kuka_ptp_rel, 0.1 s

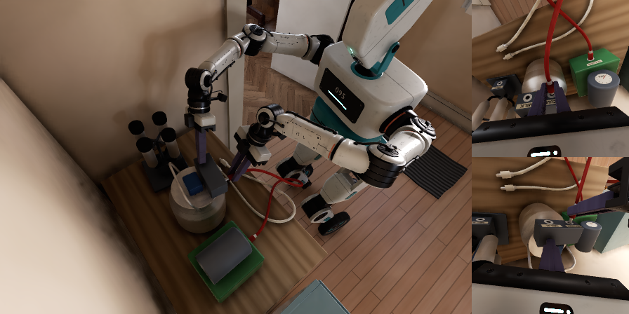R joints 109 12 -103 48 -57 70 -150, 654 -25 262, 23 43 -87, -10 90 42, 0. L joints 116 17 -106 89 89 -74 74, 573 53 219, 45 2 -89, -3 100 1, 18. Torso joints 268. Base. Camera 775 473 1023, -25 -50 -83, -90 44 1

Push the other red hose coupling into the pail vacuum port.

R: PTP_REL {A1 -0.17, A2 -0.02, A3 -0.01, A4 -0.02, A5 -0.06, A6 -0.11, A7 -0.04}
L: PTP_REL {A1 -0.39, A2 -0.38, A3 0.05, A4 -1.37, A5 -0.06, A6 0.10, A7 -0.94}
L: GRIP(0.4)
